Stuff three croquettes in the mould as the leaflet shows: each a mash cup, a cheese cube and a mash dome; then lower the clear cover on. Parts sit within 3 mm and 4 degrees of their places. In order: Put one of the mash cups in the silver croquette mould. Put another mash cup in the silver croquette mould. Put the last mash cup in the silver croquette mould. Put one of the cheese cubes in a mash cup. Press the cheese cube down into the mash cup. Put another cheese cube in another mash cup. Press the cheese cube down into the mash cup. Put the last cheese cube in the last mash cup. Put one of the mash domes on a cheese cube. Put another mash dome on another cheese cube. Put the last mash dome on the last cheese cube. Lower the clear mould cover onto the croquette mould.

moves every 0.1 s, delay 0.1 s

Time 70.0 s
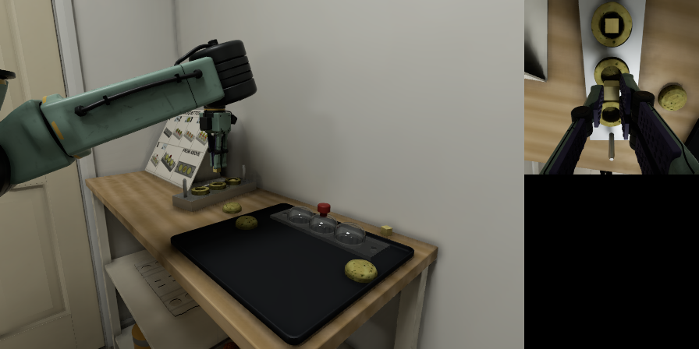C513 R464541465500600500578500438017e483486377

hold
R500503500
R500507500
R500514500
R500519500
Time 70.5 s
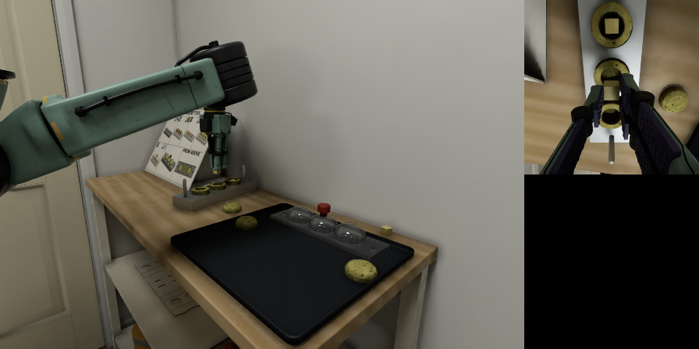C513 R465542465500600500578500438017e483487377

R500522500
R500520500
R500515500
R500512500
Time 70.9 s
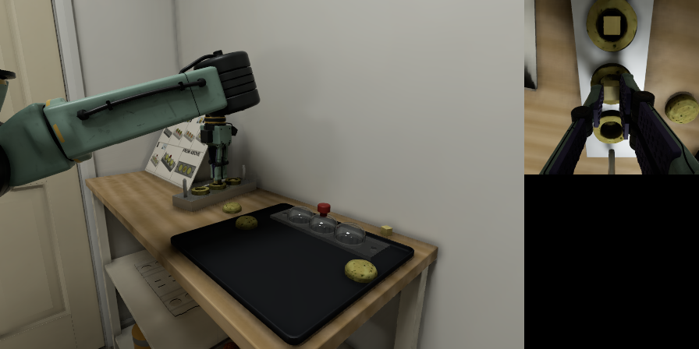C513 R465551465500600500578500438017e485491377

R500508500
R500505500
R500502500
hold
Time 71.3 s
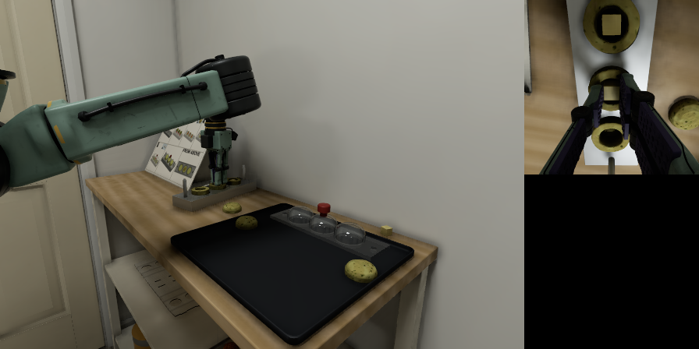C513 R465554465500600500578500438017e485492377

hold
R500500500500500499503
hold
hold
hold
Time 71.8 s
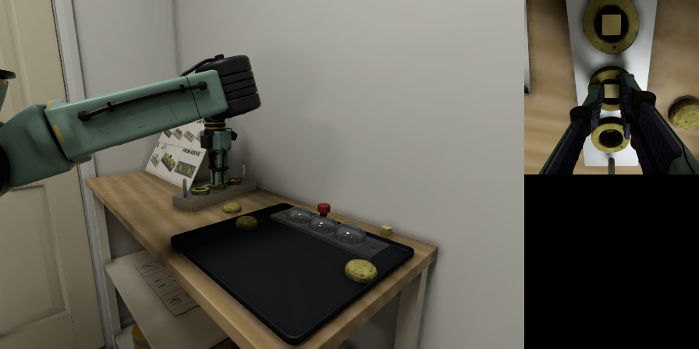C513 R465554465501600500578500438020e485492377

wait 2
R500494500
R501487499
R508482495
R518482488501501499506
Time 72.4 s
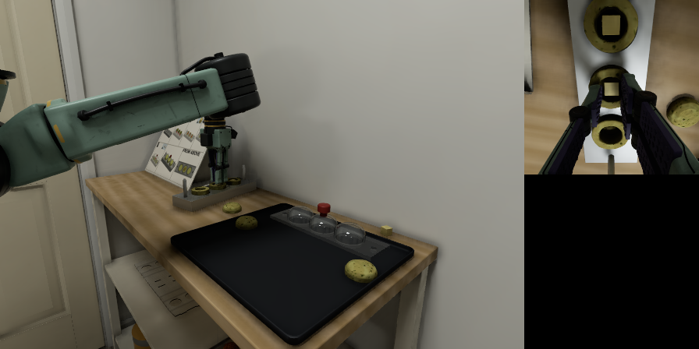C513 R465551465501600500578500438020e485491377

R531486480502503496500
R541490473503505494500
R546495470504507492500
R549498469505508490500
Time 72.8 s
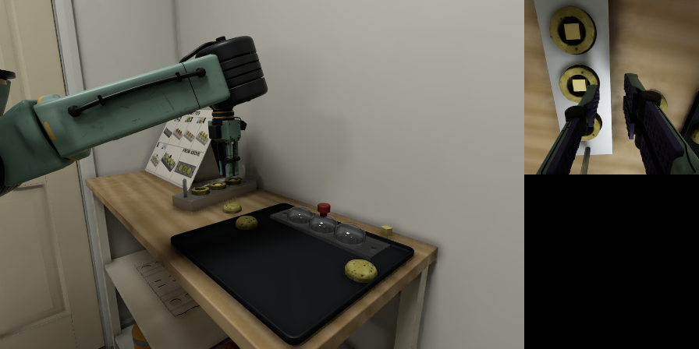C513 R473546459504600502576498435026e488486366

R549501468505508490500e515503458
R549502468506508490500e516512458
R548504469506508490500e512509458
R549503469506508490500e507502458
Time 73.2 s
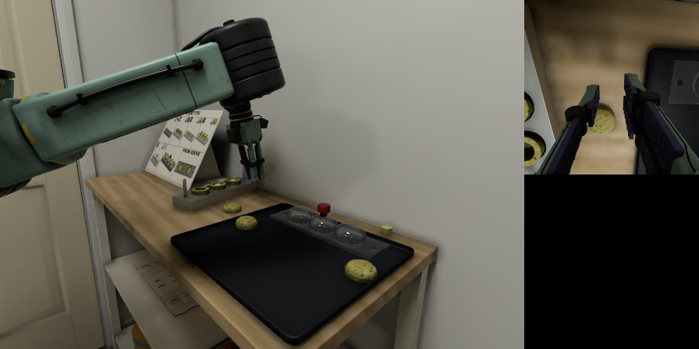C513 R495545443520598509567493426026e494487348

R548503468507508490500
R549503468507508490500
R548504469507508491500
R550504468508508491500
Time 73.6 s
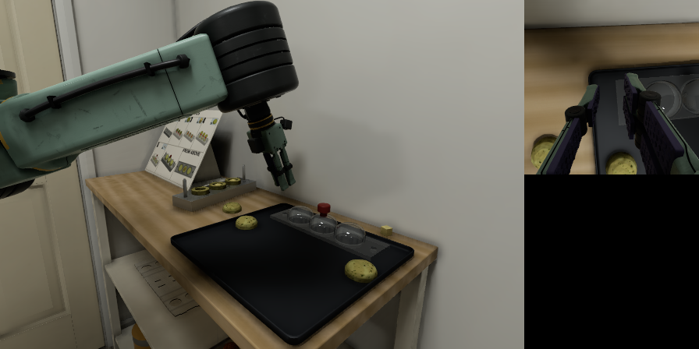C513 R512546431533593514558491419026e495487330

R549503468509507491500
R548503468509507490500
R548503469509507490500
R548505469509507491500
